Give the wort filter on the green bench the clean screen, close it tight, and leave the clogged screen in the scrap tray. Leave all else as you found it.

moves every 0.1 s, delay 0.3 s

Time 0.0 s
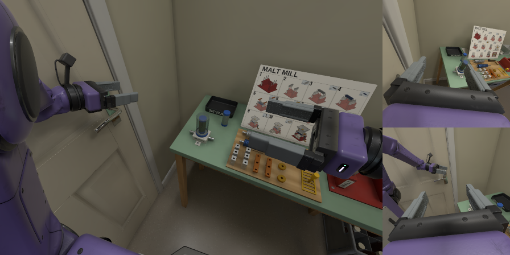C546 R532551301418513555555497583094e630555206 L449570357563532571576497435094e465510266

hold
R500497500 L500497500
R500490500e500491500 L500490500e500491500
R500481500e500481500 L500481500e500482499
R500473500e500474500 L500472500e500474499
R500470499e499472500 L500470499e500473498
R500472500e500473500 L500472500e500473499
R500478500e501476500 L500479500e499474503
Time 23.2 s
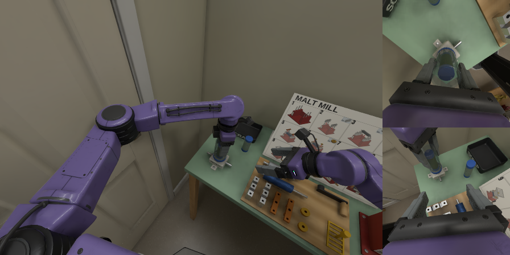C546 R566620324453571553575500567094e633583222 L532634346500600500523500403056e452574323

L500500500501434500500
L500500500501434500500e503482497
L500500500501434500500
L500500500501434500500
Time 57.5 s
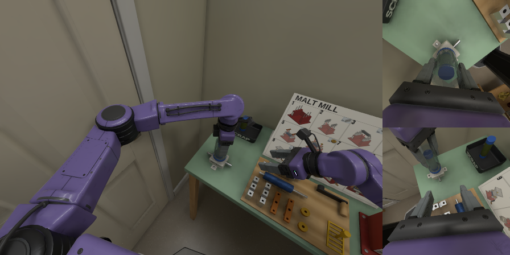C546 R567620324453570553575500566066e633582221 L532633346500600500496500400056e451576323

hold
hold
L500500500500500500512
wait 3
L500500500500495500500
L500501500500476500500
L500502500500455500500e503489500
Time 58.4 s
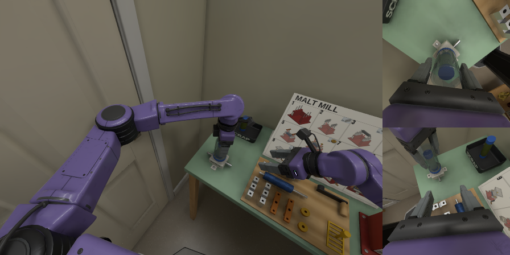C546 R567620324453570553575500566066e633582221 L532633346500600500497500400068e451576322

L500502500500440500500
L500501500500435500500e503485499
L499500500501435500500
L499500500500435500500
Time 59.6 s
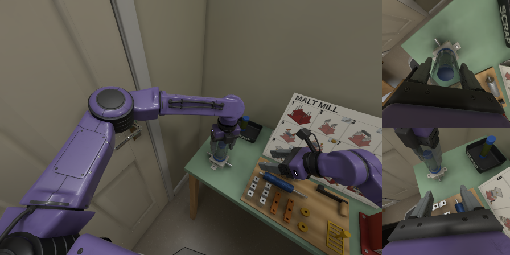C546 R567620324453570553575500566066e633582221 L532634346501600500592500539068e454559320

L500500500501435500500
L499500500501434500500e509481491
L500499500500434500500
L500500500500434500500
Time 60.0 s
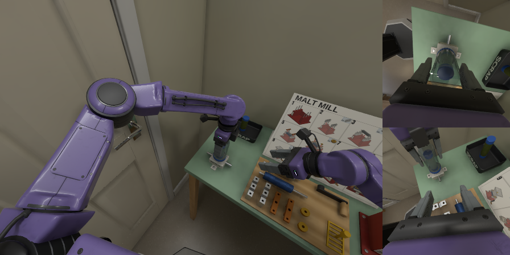C546 R567620324453570553575500566066e633582221 L532634346500600500547500589068e456555318

L500499500500435500500e512483489
L499500500500435500500
L499499500500435500500
L499500500500435500500
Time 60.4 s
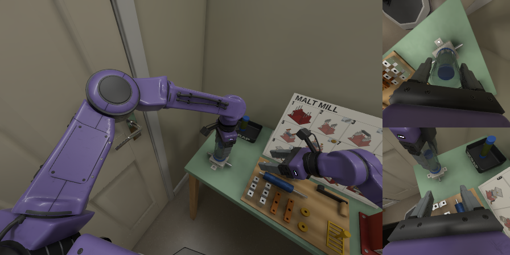C546 R567620324453570553575500566066e633582221 L532634346500600500460500592068e462547314

L500499500501435500500e515486486
L500500500501435500500
L500500500501435500500
L500500500500435500500
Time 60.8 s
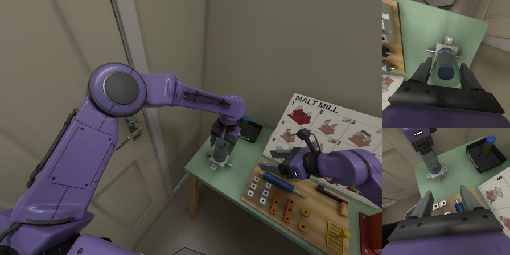C546 R567620324453570553575500566066e633582221 L532634346500600500407500536068e467541309

L500499500500435500500
L500499500500435500500e516492484
L500499500501435500500
L500500500501435500500e513495487
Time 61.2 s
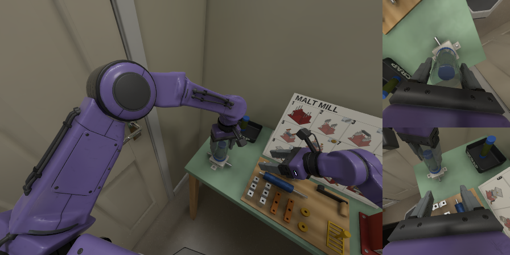C546 R567620324453570553575500566066e633582221 L532634346500600500409500460068e473537303

L500500500501435500500e511496489
L499500500500440500500
L499500500500459500500
L500500500500480500500
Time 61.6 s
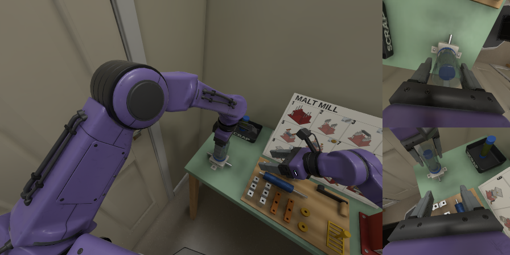C546 R567620324453570553575500566066e633582221 L532633346500600500464500407068e478535298

hold
hold
hold
L500500500500500500485
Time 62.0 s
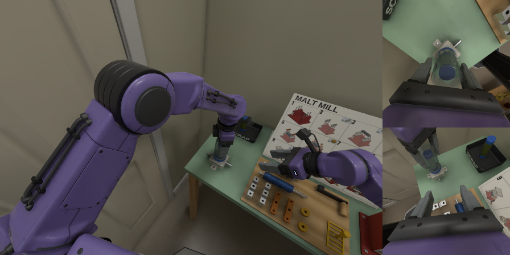C546 R567620324453570553575500566066e633582221 L532634346500600500500500400068e480535297

hold
hold
hold
L499500501500505500500
L499500501500524500495
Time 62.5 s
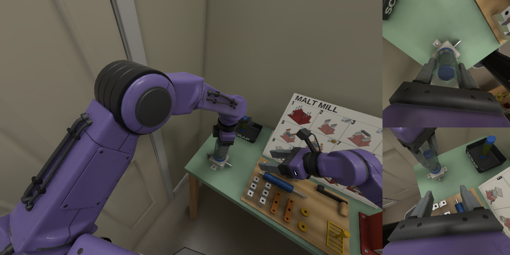C546 R567620324453570553575500566066e633582221 L532634346500600500500500400056e480535297

L499500501500545500500
L500500501500560500500e481505517
L500500501500565500500
L500500501499566500500
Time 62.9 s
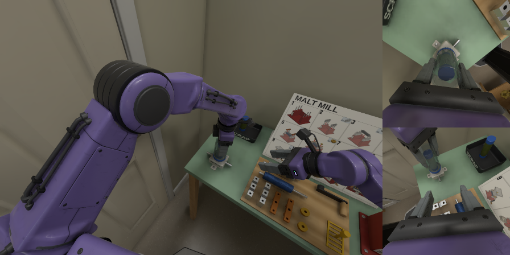C546 R567620324453570553575500566066e633582221 L532634346500600500477500403056e478535298

L500500501499566500500
L500500501499565500500e480511518
L500500500499565500500
L500500500498565500500
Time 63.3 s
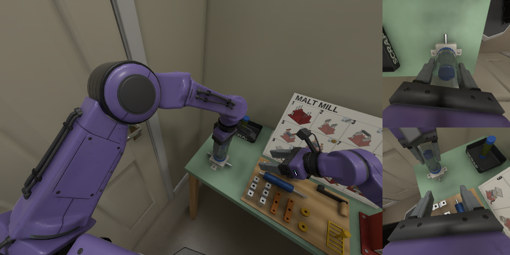C546 R567620324453570553575500566066e634582221 L532634346500600501415500448056e472537304

L500500500498565500500
L500500500499565501500e484518517
L500500500499565501500
L500501501499565501500
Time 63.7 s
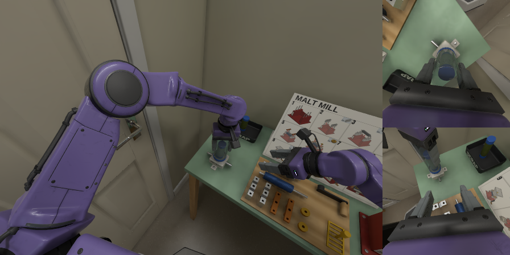C546 R567620324453570553575500566066e634582221 L532634346501600501403500523056e466541309

L500501500499565501500
L500501501499566501500e488521512
L500501501500566501500
L500501501500566501500
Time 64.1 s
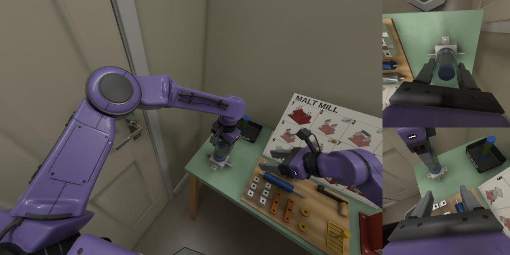C546 R567620324453570553575500566066e634582221 L532634346501600500440500580056e462546313

L500501500500565501500e490519508
L500501500500565501500
L500501500500565500500
L500501500500565500500e493520507
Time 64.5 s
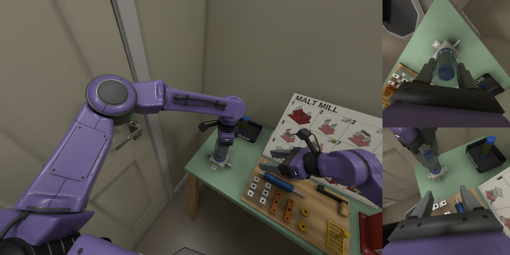C546 R567620324453570553575500566066e634582221 L532634346500600500524500597056e457554318

L500501500499565500500
L500501500499565500500
L500501500499566500500e496521505
L500501500499566500500
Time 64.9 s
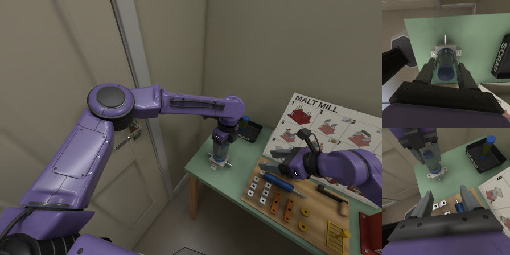C546 R567620324453570553575500566066e633582221 L532634346500600500580500560056e455559320

L500501500499566501500
L500501500499565501500e497519502
L500501500499565501500
L500501500500565501500
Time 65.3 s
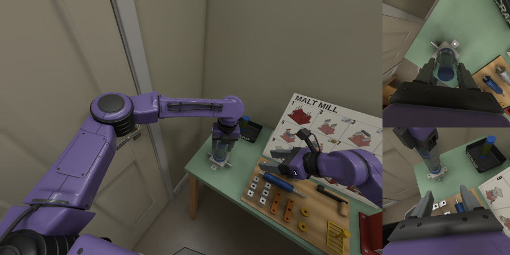C546 R567620324453570553575500566066e633582221 L532634346501600500597500475056e452567322

L500501500500566501500e499517501
L500501500500566501500
L500501500500561501500e500518501
L500501500500541501500
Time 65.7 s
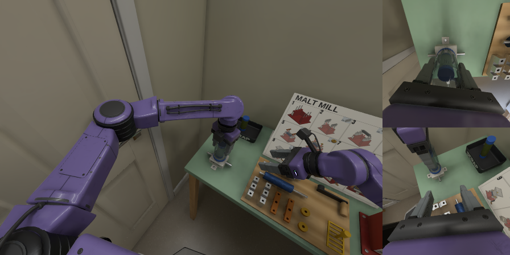C546 R567620324453570553575500566066e634582221 L532634346501600500551500414056e451573322

L500500500500520501500
hold
L500500500500501500500
hold
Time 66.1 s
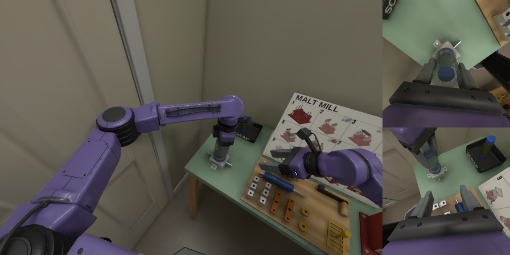C546 R567620324453570553575500566066e633582221 L532633346500600500497500400056e451577323

hold
L500500500500500500512
hold
hold
hold
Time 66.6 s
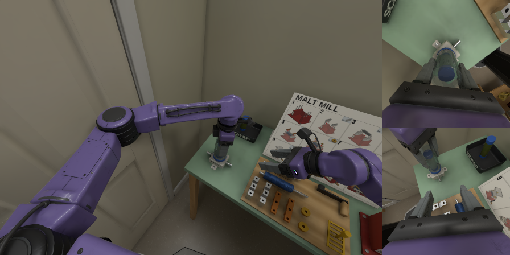C546 R567620324453570553575500566066e633582221 L532633346500600500497500400065e451577323

L500500500500495500500
L500500500500475500500
L500500500500454500500e502488500
L500500500500439500500
L500500500500434500500e501484499
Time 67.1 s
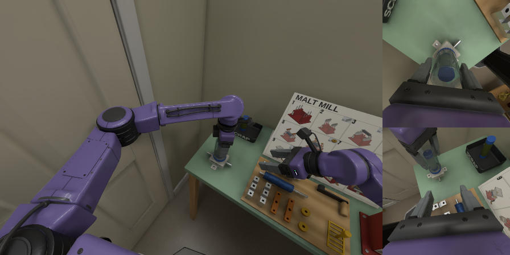C546 R567620324453570553575500566066e633582221 L532634346500600500500500400068e451576322

L500500500501433500500
L500500500501433500500e502483498
L500499500500433500500
L500500500500433500500e502484497
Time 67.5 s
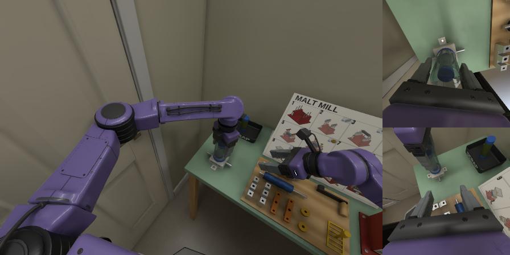C546 R567620324453570553575500566066e633582221 L532634346500600500565500424068e452571322

L499499500500433500500
L499500500500433500500e505484497
L499499500500433500500
L500500500500434500500
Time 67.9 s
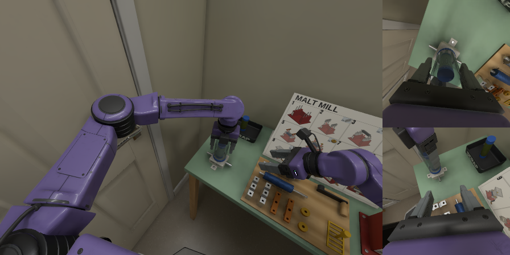C546 R567620324453570553575500566066e633582221 L532634346500600500600500494068e453565321

L500499500500434500500e507481494
L500500500500434500500
L500499500500433500500e508483493
L500500500500433500500
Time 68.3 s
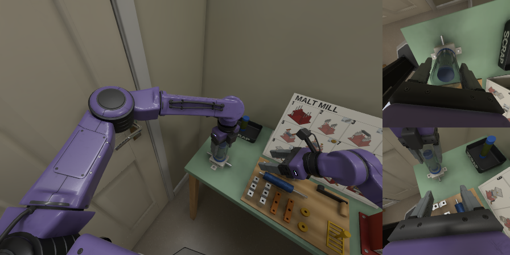C546 R567620324453570553575500566066e633582221 L532634346500600500580500560068e454560320

L499499500500433500500e510483492
L499500500500433500500
L500499500500433500500
L500500500500433500500e514483489
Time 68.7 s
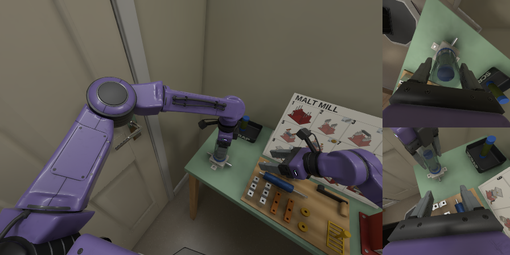C546 R567620324453570553575500566066e633582221 L532634346500600500512500599068e457553317

L500499500500433500500
L500500500500434500500
L500500500500434500500e515485486
L500500500500434500500
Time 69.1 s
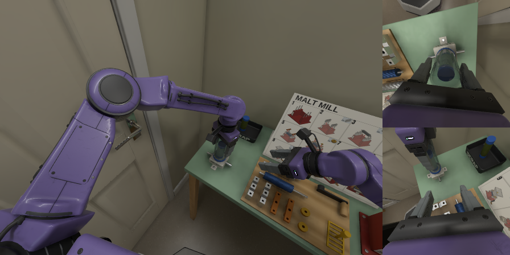C546 R567620324453570553575500566066e633582221 L532634346500600500429500570068e463545313

L499499500500433500500
L499499500501433500500e517487484
L500499500501433500500
L500500500500434500500
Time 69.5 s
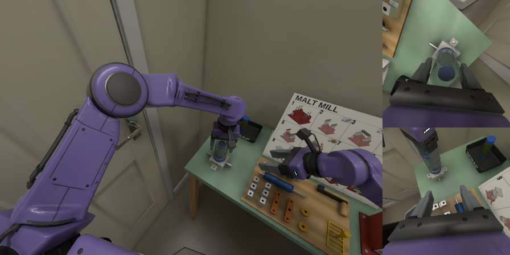C546 R567620324453570553575500566066e633582221 L532634346500600500400500498068e468540308

L500500500500434500500
L500500500500433500500e518494484
L500499500501433500500
L499499500501438500500
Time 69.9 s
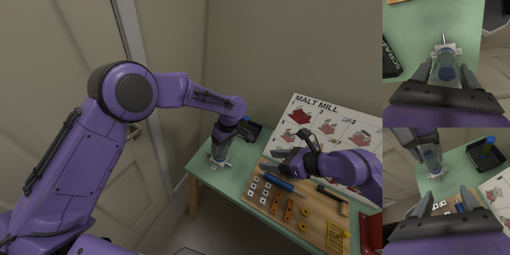C546 R567620324453570553575500566066e633582221 L532634346500600500433500426068e475537302

L499500500500458500500
hold
L500500500500495500500
hold
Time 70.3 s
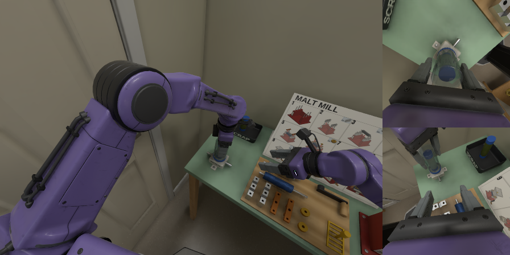C546 R567620324453570553575500566066e633582221 L532634346500600500496500400068e480535297

hold
L500500500500501500484
hold
hold
